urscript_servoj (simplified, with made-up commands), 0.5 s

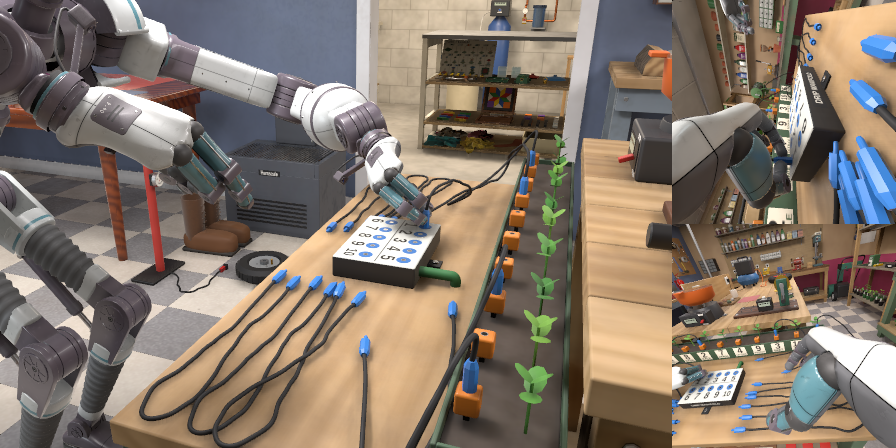R joints 99 82 -58 123 73 -45 74, 704 -299 195, 17 62 -76, 97 -25 1, 50, tips 22 10 153, 21 106 155, 9 54 92. L joints 94 46 -67 102 49 -23 -31, 885 69 50, 79 -10 -60, -10 95 -28, 0, tips 21 -43 133, 29 -69 137, 9 -56 79. Torso joints 283. Base. Camera 1085 -856 409, -35 86 -37, 93 37 0
right: servoj([1.7296, 1.4323, -1.0206, 2.1537, 1.2826, -0.7875, 1.2997])
right: rq_move(148)
right: set_thumb([0.022, 0.010, 0.153])
right: set_index([0.021, 0.106, 0.155])
right: set_middle([0.009, 0.054, 0.092])
left: servoj([1.6418, 0.7981, -1.1701, 1.7828, 0.8547, -0.3993, -0.5426])
left: rq_move(255)
left: set_thumb([0.021, -0.043, 0.133])
left: set_index([0.029, -0.069, 0.137])
left: set_middle([0.009, -0.056, 0.079])
set_torso([0.283])
set_base([0.000, 0.000, 0.0000])

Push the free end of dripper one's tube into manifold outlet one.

right: servoj([1.7298, 1.4329, -1.0203, 2.1546, 1.2827, -0.7876, 1.3001])
right: rq_move(147)
right: set_thumb([0.022, 0.009, 0.153])
right: set_index([0.021, 0.106, 0.154])
right: set_middle([0.009, 0.055, 0.092])
left: servoj([1.6327, 0.8146, -1.1516, 1.8175, 0.8422, -0.4158, -0.5225])
left: rq_move(241)
left: set_thumb([0.020, -0.037, 0.133])
left: set_index([0.026, -0.076, 0.136])
left: set_middle([0.009, -0.055, 0.079])
set_base([0.000, 0.000, -0.0002])
